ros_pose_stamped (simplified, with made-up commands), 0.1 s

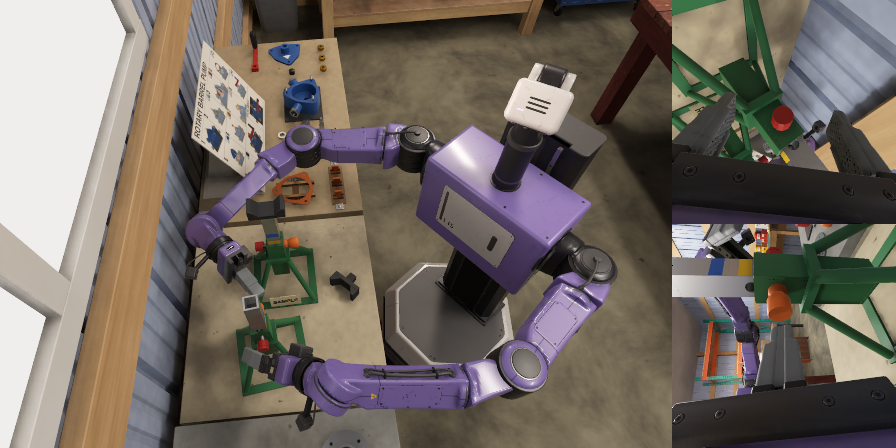R 610 -222 183, 0 99 -14, 24 -13 -96, 0. L 679 -80 194, 22 -77 -60, 62 -36 70, 94. Base. Camera 743 238 1114, -35 -43 -83, -75 66 -3
right_pose: {position: {x: 0.6098, y: -0.2222, z: 0.1826}, orientation: {x: -0.749, y: -0.091, z: -0.077, w: 0.652}}
right_gripper: {position: 0.0000}
left_pose: {position: {x: 0.6789, y: -0.0798, z: 0.1943}, orientation: {x: 0.824, y: 0.345, z: -0.053, w: 0.446}}
left_gripper: {position: 0.0937}
base: {forward: 0.0000, left: 0.0000, turn_left: 0.000}

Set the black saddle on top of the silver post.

right_pose: {position: {x: 0.6055, y: -0.2336, z: 0.1834}, orientation: {x: -0.749, y: -0.091, z: -0.077, w: 0.652}}
left_pose: {position: {x: 0.6503, y: -0.0439, z: 0.1996}, orientation: {x: 0.876, y: 0.306, z: -0.050, w: 0.369}}
base: {forward: 0.0001, left: 0.0000, turn_left: 0.000}
